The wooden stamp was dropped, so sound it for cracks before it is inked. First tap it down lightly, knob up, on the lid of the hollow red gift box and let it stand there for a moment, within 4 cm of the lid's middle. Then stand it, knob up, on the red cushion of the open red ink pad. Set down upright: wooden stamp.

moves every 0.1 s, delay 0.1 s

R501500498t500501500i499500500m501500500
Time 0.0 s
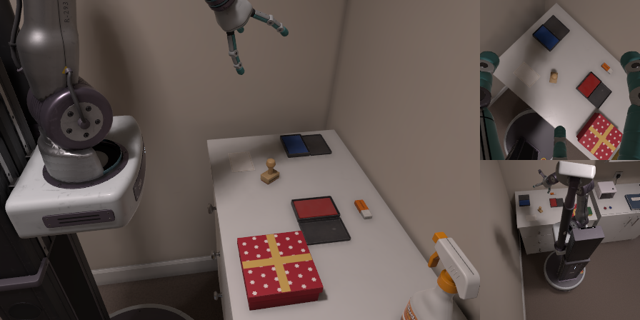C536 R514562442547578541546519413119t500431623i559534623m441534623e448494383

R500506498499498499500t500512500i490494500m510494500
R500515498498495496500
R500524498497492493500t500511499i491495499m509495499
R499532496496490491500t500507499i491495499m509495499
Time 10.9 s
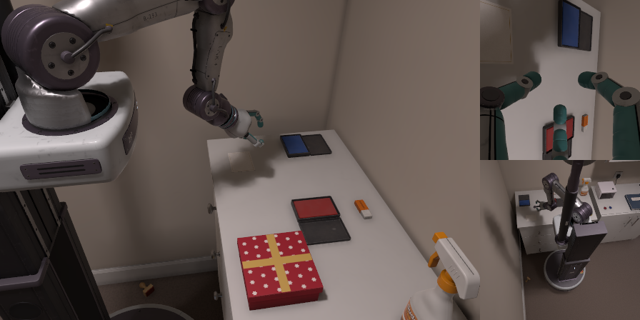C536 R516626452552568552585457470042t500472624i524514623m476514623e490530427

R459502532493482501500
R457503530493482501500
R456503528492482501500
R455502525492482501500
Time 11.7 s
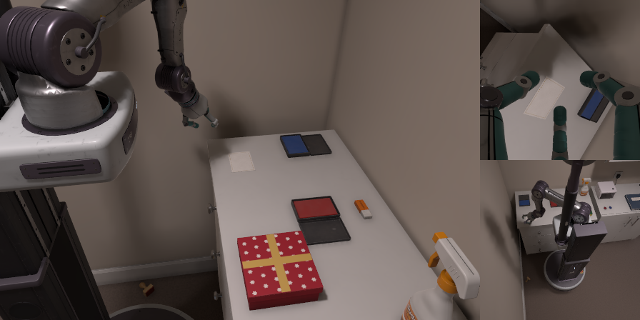C536 R478630476521581554586458530046t500470624i526515623m474515623e465526442

R451502514493482499500
R450502511493482499500
R449503508493482499500
R449503506493482499500
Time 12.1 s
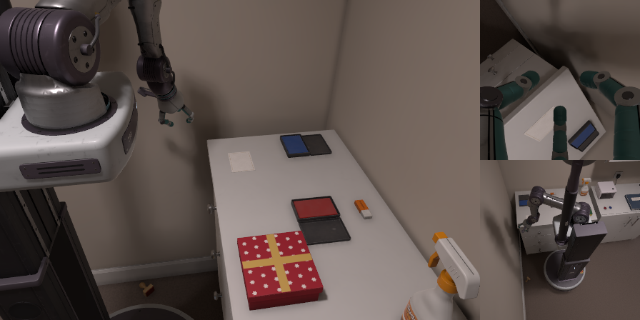C536 R457631482508587548574462556046t500470624i526515623m474515623e452524446

R449503504494481498500
R449502501494481498500
R449503499493482498500
R449503497493482498500
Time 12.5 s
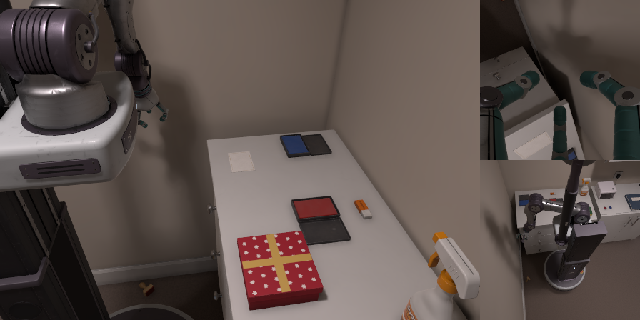C536 R439632483500591542557465574046t500470624i526515623m474515623e438524447

R449503494494482498500
R451502491494482498500
R454502490494483498500
R460502490495485498500
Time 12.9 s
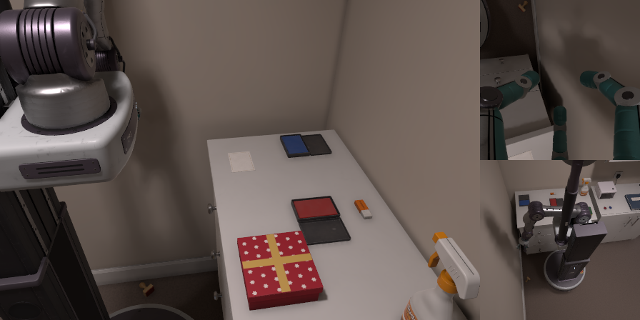C536 R418634481494594532534472589046t500470624i526515623m474515623e424525445

R466502490496487498500
R474501491497490499500
R482500493498493499500
R490500495
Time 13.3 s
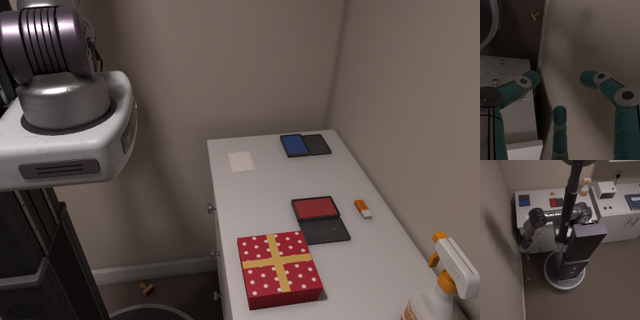C536 R402635476491597524513478597046t500470624i526515623m474515623e415526443

hold
hold
hold
hold
hold
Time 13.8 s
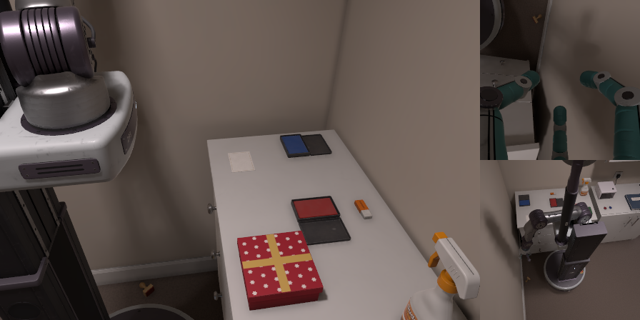C536 R399635475491597522510478597046t500470624i526515623m474515623e413526442

R501500500
hold
hold
R502499499
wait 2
R501501499
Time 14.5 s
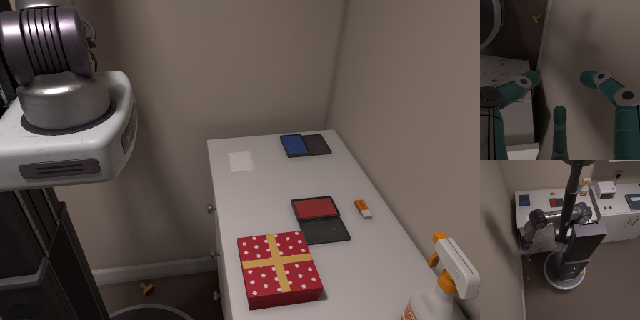C536 R399635475491597523510478597046t500470624i526515623m474515623e413526442

R501504499e500506500
R501508499e500510500
R501511499e500513500
R501513499e500515500
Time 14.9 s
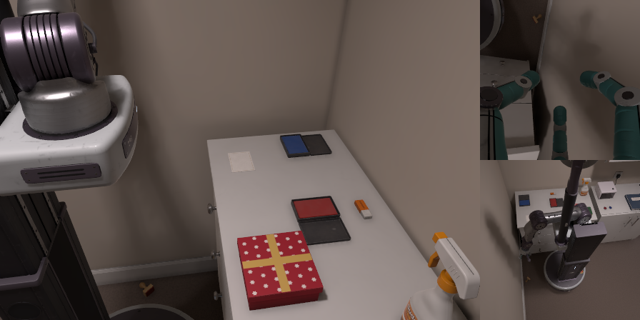C536 R399638475491597523510478597046t500470624i526515623m474515623e413528442

R501517499e500519500
R501520499e500522500
R501523499e500525501
R501526499e499527501
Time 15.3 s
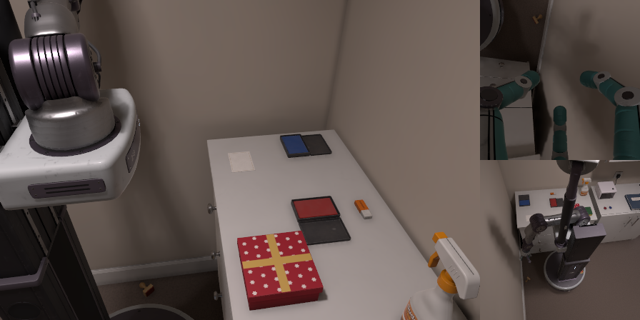C536 R399646475491597523510478597046t500470624i526515623m474515623e413536442

R501526499e499528501
R501524499e500526501
R501521499e500523500
R501520499e500522500
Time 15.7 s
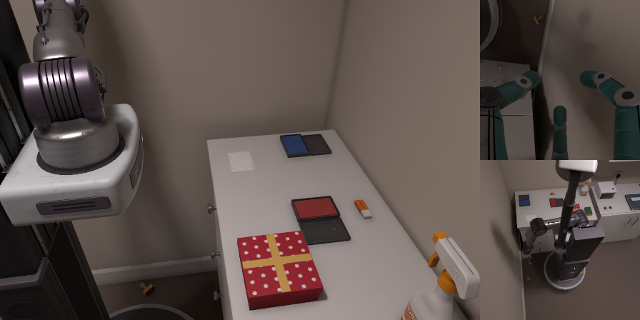C536 R399657475491597522510478597046t500470624i526515623m474515623e413546443

R501520499e500522500
R500521499e500523500
R500522499e500524500
R501522499e500524500
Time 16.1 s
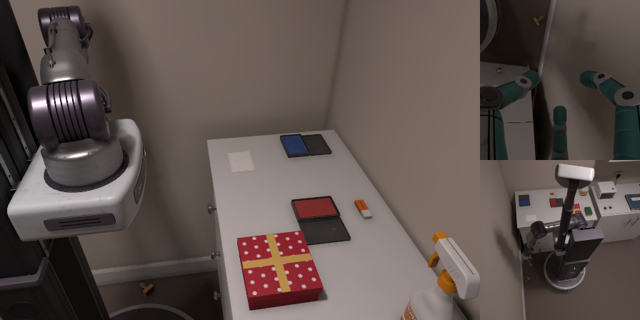C536 R399664475491597523510478597046t500470624i526515623m474515623e413555443

R501522499e500524500
R501523499e500525500
R501523500e500525500
R501524500e500526501
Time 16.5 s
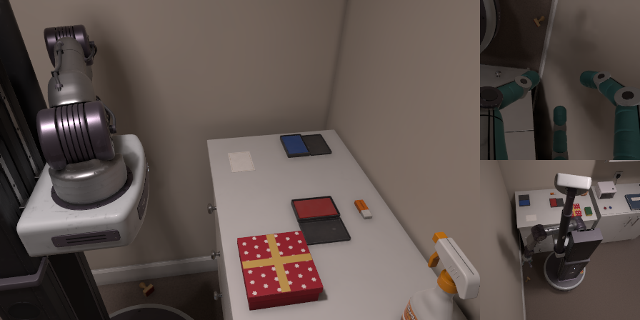C536 R399675475491597522510478597046t500470624i526515623m474515623e413565442

R501520499e500522500
R501521499e500522500
R501521499e500523500
R501522499e500524500
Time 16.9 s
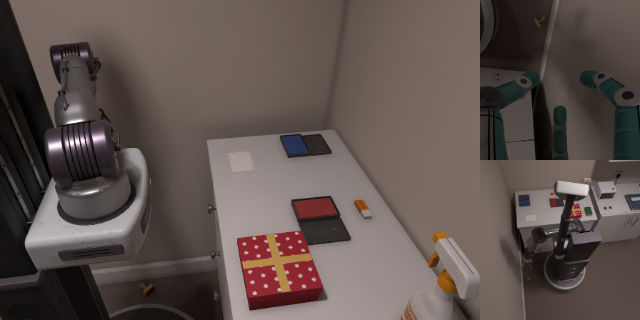C536 R399685475491597523510478597046t500470624i526515623m474515623e413574443

R500523499e500525500
R500522499e500524500
R501522499e500524500
R501523499e500524500
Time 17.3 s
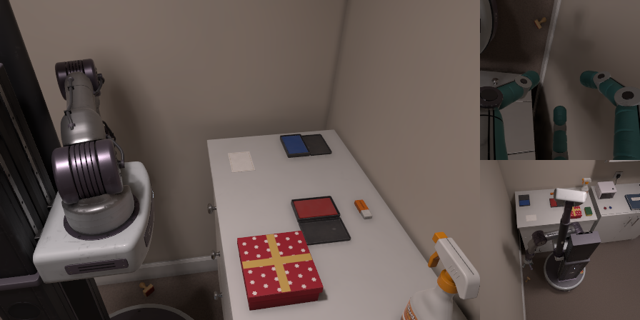C536 R399694475491597522510478597046t500470624i526515623m474515623e413584443

R501523499e500525501
R500521499e500523501
R501518499e500520500
R501520499e500522500
